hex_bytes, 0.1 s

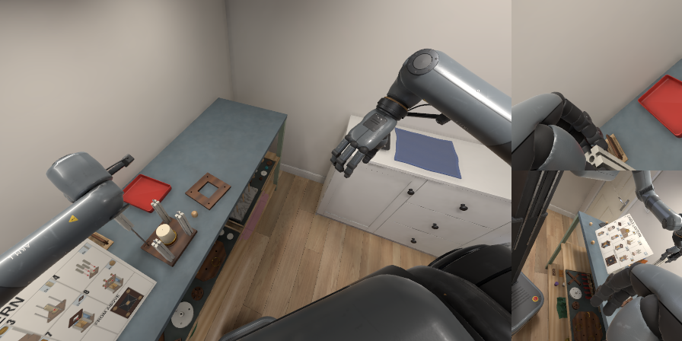R 263 398 362, 0 100 -1, -86 0 -50, 64, tips 17 6 124, 27 87 125, 6 87 125, -16 87 121. L -413 488 299, -1 100 -2, 89 0 -45, 17, tips 16 -29 123, 25 -63 125, 6 -63 125, -13 -57 121. Base. Camera 803, 0 76 65, 100 0 0

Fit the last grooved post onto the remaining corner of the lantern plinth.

800800800800800800553800800800800800800800800800800800800803808882800800800FA4800800800800800800800800800800800800800800800
